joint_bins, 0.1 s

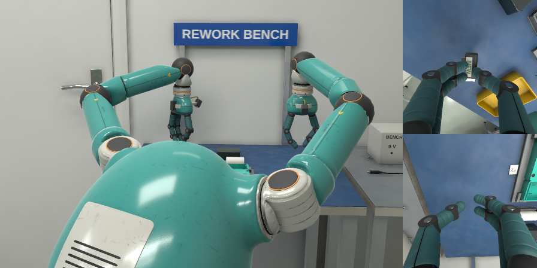R joints 149 41 -82 61 110 -104 -69, 603 -32 913, 1 1 -100, -55 84 0, 14, tips 0 -16 145, 12 15 147, -12 15 147. L joints 143 91 -84 92 -71 106 -71, 528 357 878, -4 0 -100, -26 -96 1, 5, tips 0 11 144, 12 -11 146, -12 -11 146. Torso joints 219. Base. Camera -773 -641 1309, 79 56 -24, 58 -82 0

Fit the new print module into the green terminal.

128 128 128 128 128 128 128 30 128 128 128 128 128 128 128 128 128 128 125 128 129 130 129 147 0 128 128 128 128 128 128 128 128 128 128 128 128 128
